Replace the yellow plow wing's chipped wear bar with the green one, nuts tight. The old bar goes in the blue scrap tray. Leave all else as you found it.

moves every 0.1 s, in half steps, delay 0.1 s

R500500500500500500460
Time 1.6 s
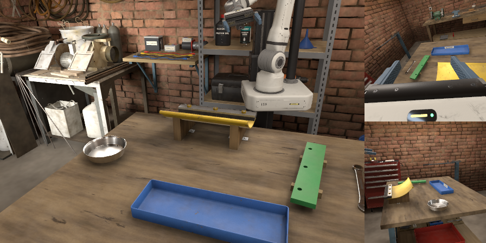C526 R558534528501521402402519503110e633492630

R484502486504500500460
R460504467514500498460
R445506456526502496460
R445508456532502497460
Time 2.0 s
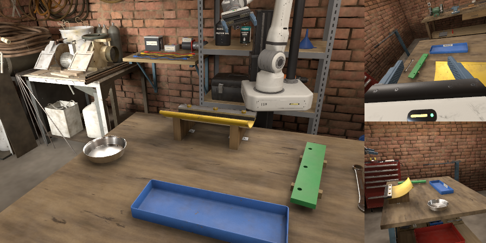C526 R551535522501530405402520505088e626491626

R451508463535502496460
R451514463537502495460
R452524466539504495460
R458534471538504497464
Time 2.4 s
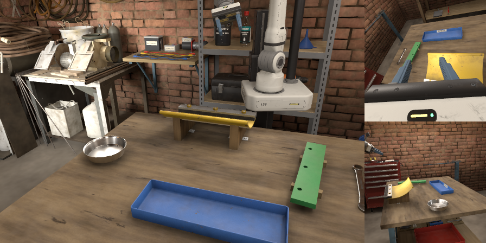C526 R542537515502550414403521510056e617490621

R464546478537504496500
R471556483537504496500
R477564488538504497500
R482566492538504497500
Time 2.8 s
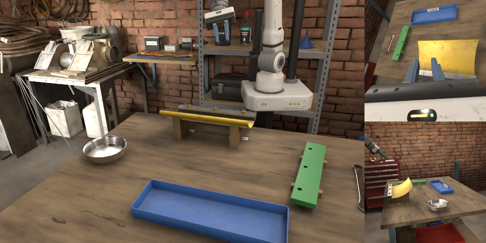C526 R534549510501574433404519520025e604491610

R486566496538506497500
R487566499538506499500
R491568500538504499500
R492568503538504499500
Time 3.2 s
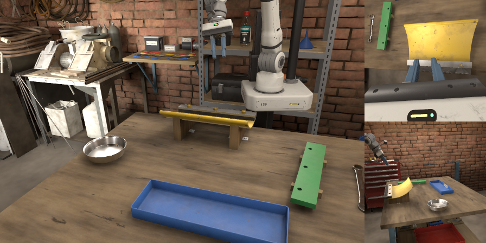C526 R532563510501589455405514527025e597494601

R492566503538506499500
R495566507538506499500
R497566507538506499500
R497566507538506499500
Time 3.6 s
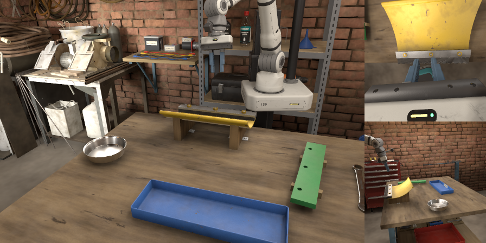C526 R531577511500598480406507534025e590498591

R498568505533504499500
R498572505526504501500
R500556504517502501500
R501526503
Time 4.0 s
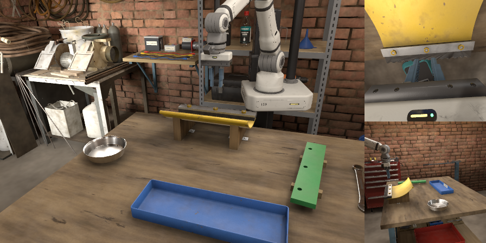C526 R530591512500600500407500537025e585503582

hold
R499498502
R500500500
R500516500
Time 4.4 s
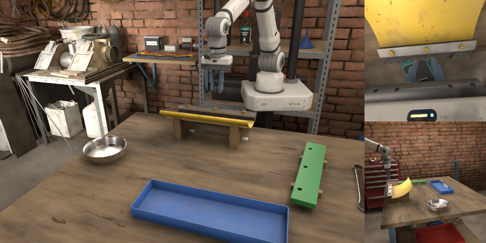C526 R530592512500600500407500537025e585503581

R497540501
R495560502
R497566501
R499560502
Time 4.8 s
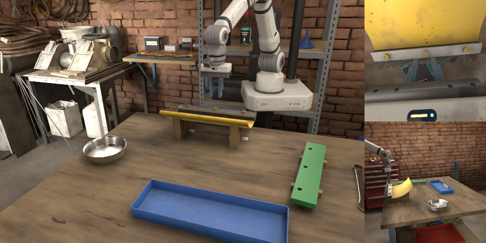C526 R530602512500600500407500537025e583505579

R502550501
R500540500
R500532500
R500522500
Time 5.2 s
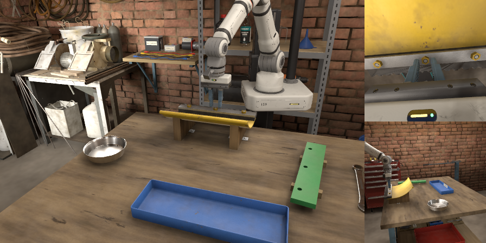C526 R530611512500600500407500537025e581507576

R500512500
hold
hold
R500498500500500500483
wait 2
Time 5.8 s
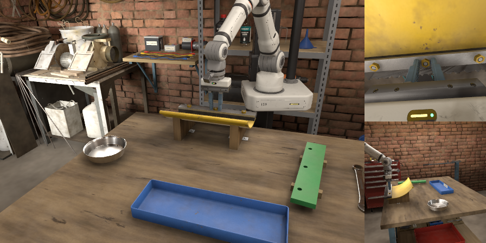C526 R530613512500600500407500537025e580507576

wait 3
R500500500
hold
hold
R500500500500454500500
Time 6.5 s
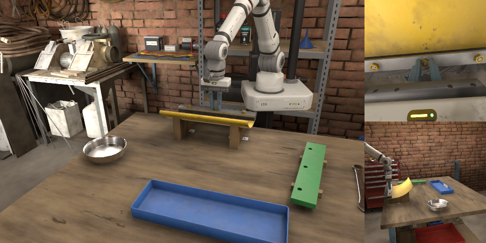C526 R530613512500600500407500537016e580507576

R500500500501408498500
R500500500501384498500
R500500500500384500500
R500500500498382499500
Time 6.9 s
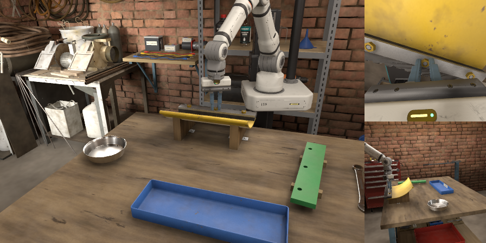C526 R530613512500600500403500476016e580507576

R500500500499382497500
R500500500501382498500
R500500500500382500500
R498500499500382500500
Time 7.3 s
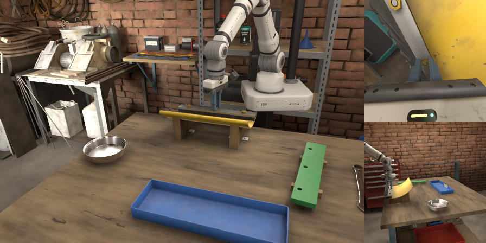C526 R530613512500600500452500412016e580507576

R498500499500384500500
R498500499500384500500
R498500499500382500500
R498500499500382500500
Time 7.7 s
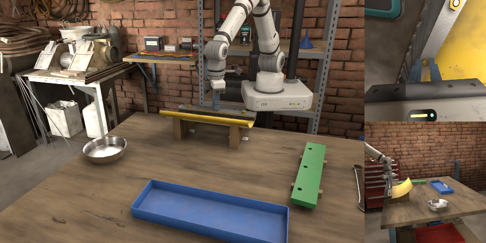C526 R530612513500600500533500405016e580507576

R499500497501382498500
R499500497501382498500
R499500497498382499500
R499500497498382499500
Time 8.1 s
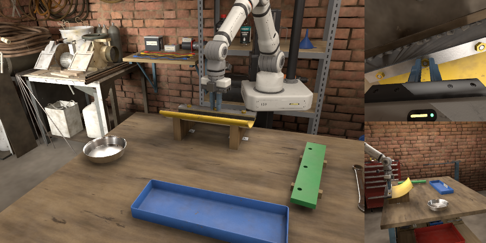C526 R530612513500600501592500461016e580507576

R499500497498382499500
R501500498500382500500
R501500498500384500500
R501500498498384499500
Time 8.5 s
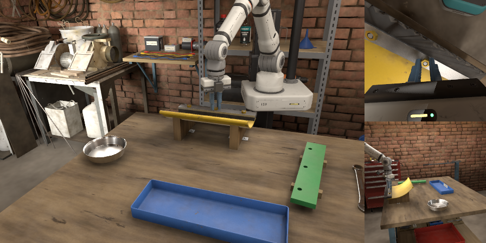C526 R530612513500600500591500542016e580507576

R501500498498382499500
R501500498500382500500
R501500498500382500500
R501500498501382498500
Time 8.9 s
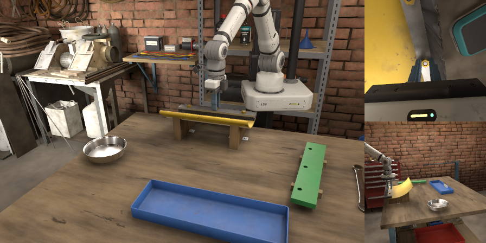C526 R530612513500600500530500595016e580507576

R501500498501390498510
R501500498500430500509
R500500500500472500500
hold
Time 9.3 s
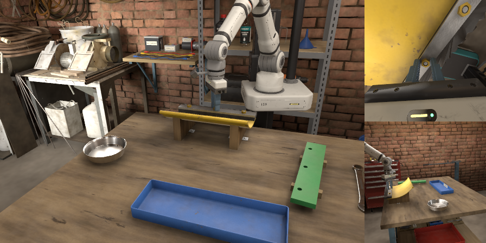C526 R530612512500600500468500595026e580507576

R500500500498508499500
R500500500500544500500
R500498500500586500500
R500498500500608500500
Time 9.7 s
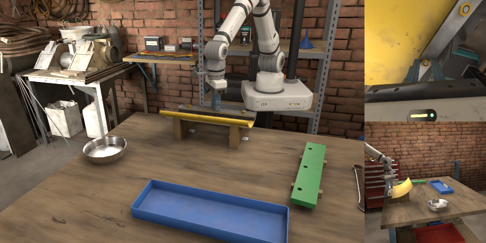C526 R530612512500600500487500599025e580507576

R502500501500614500500
R502500501500614500500
R500500500500614500500
R500500500500612500500
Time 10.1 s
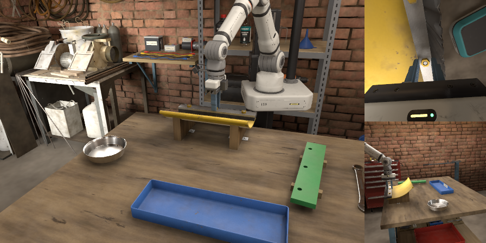C526 R530612512500600500562500578025e580507576

R500500500502612501500
R500500500502614501500
R500500500500614500500
R499500502500614500500
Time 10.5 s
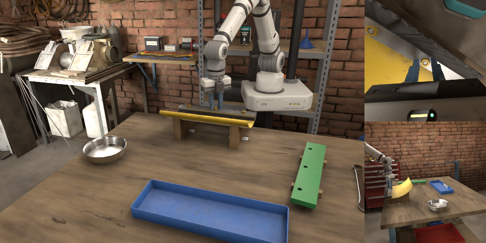C526 R530612512500600500600500509025e580507576

R500498500500614500500
R500498500500612500500
R500500500500612500500
R500500500500614500500
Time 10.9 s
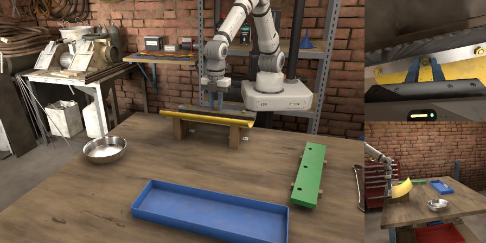C526 R530612512500600500576500435025e580507576

R500500500502614501500
R500498500502614501500
R500500500500612500500
R500500500499612502500
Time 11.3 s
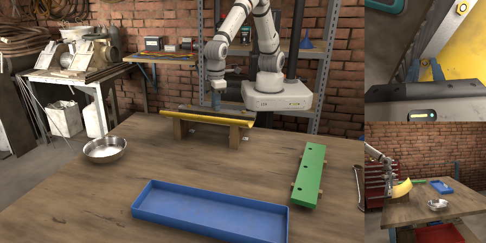C526 R530612512500600500505500400025e580508576

R500500500499614502500
R500498500500614500500
R500500500500614500500
R499500502500614500500
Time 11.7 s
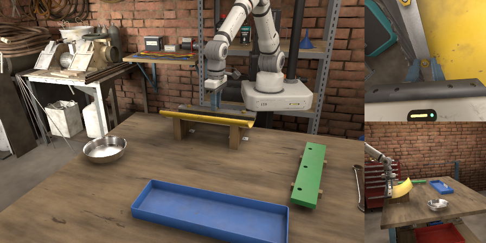C526 R530612512500600500432500427025e580507576

R502500501500612500500
R500498500500612500500
R500500500500606500500
R500500500500570500500
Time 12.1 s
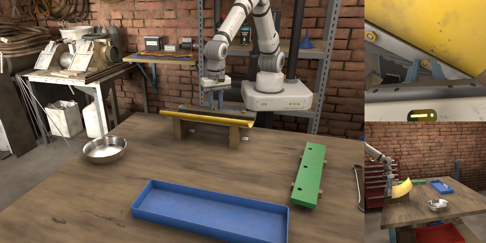C526 R530612512500600500400500498025e580507576

hold
hold
R500500500502500501483
hold
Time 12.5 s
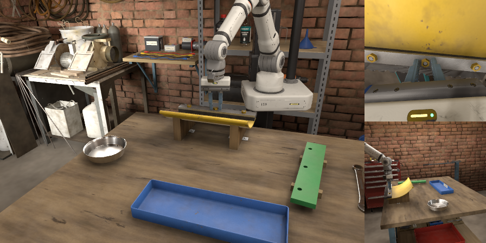C526 R530612512500600500402500519025e580507576

hold
hold
hold
hold
R500500500498454499500
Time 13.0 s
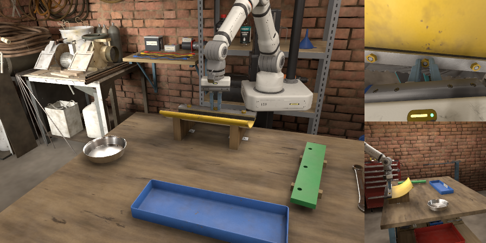C526 R530612512500600501402500519016e580508576

R500500500498406499500
R500500500500384500500
R500500500500384500500
R500500500500382500500
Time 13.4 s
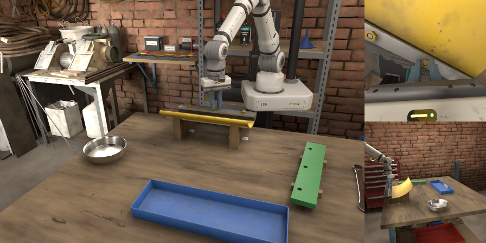C526 R530612512500600500409500458016e580507576

R500500500500382500500
R500500500500382500500
R500500500501382498500
R498500499501382498500
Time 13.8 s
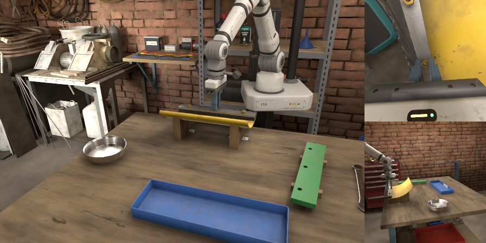C526 R530612512500600500470500405016e581507576

R498500499501384498500
R498500499498384499500
R498500499498382499500
R499498497500382500500
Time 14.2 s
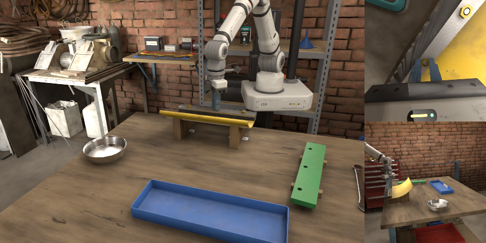C526 R530612513500600500550500413016e580507576

R499498497500382500500
R499498497500382500500
R499498497498382499500
R499498497498382499500
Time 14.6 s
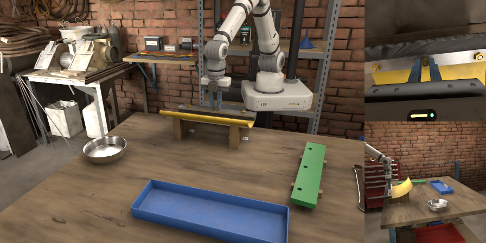C526 R530612513500600500598500480016e580507576

R501498498498384499500
R501498498500384500500
R501498498500382500500
R501498498500382500500
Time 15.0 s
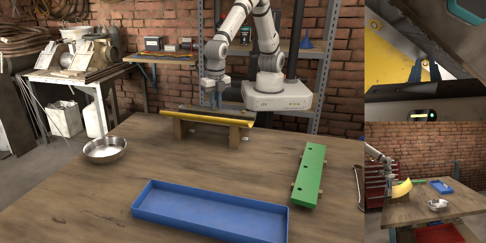C526 R530612513500600500581500558016e581507576

R501498498501382498500
R501498498501382498500
R501500498499382497500
R501500498498382499500
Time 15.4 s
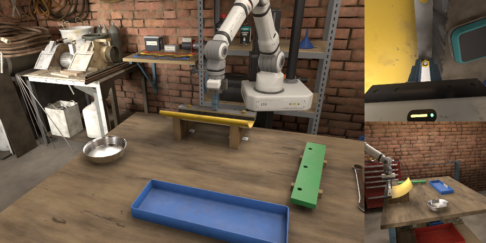C526 R530612512500600500511500599016e580507576

R501500498498390499510
R501500498500430500509
R501500498500472500500
hold
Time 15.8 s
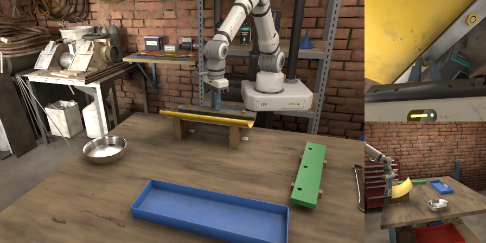C526 R530612512500600500451499587025e580507576

R499498502498508499500
R499498502500546500500
R500500500500586500500
R502500501500608500500
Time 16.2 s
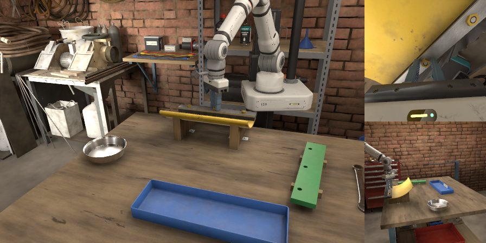C526 R530612512500600500469500595025e580507576

R502500501500612500500
R500498500500614500500
R500500500500614500500
R500500500500614500500
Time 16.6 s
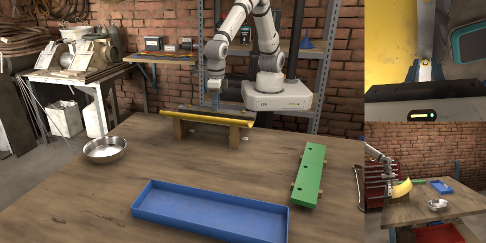C526 R530612512500600500546500589025e580507576

R500500500500612500500
R500500500502612501500
R500500500502614501500
R500498500500614500500
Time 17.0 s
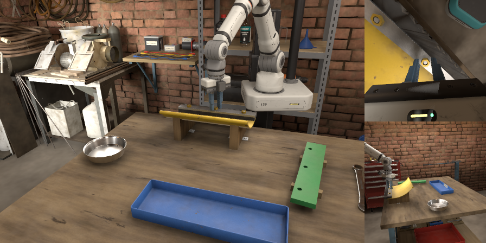C526 R530612512500600500596500528025e580507576

R500498500500614500500
R499500502500612500500
R500500500500612500500
R500500500500614500500
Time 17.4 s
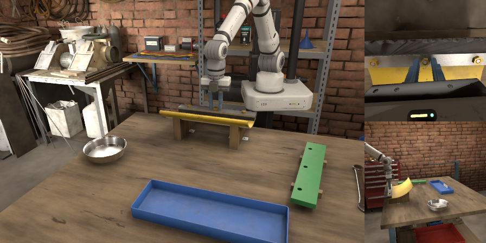C526 R530612512500600500587500451025e580507576

R500500500500614500500
R500500500500614500500
R500500500500614500500
R500498500502612501500
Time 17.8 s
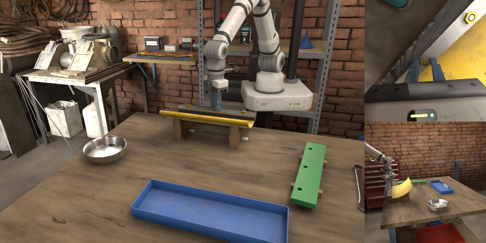C526 R530612512500600500524500403025e580507576

R500500500502612501500
R500500500500614500500
R499500502499614502500
R499498502499614502500
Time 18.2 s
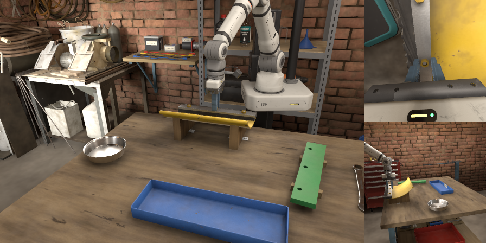C526 R530612512500600500447500415025e580507576

R502498501500612500500
R500500500500612500500
R500500500500606500500
R500500500500570500500
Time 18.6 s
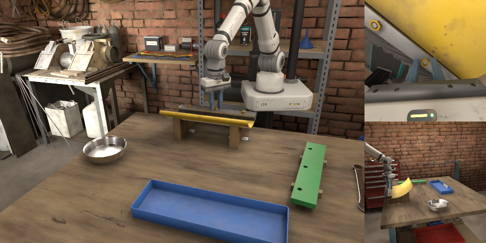C526 R530612512500600500402500479025e580507576

hold
R500500500
R500500500500500500483
hold
hold
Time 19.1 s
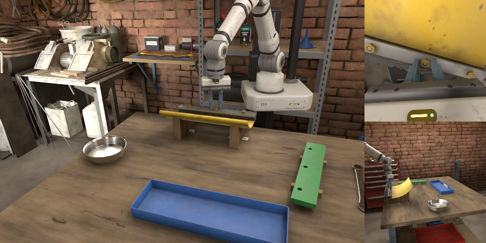C526 R530612512500600500400500500025e580507576

hold
hold
hold
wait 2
R500500500500454500500
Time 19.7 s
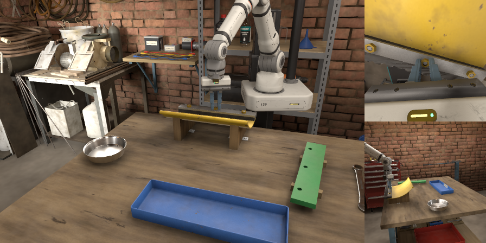C526 R530612512500600500400500500016e580507576

R500500500500408500500
R500500500500384500500
R500500500500382500500
R500500500500382500500
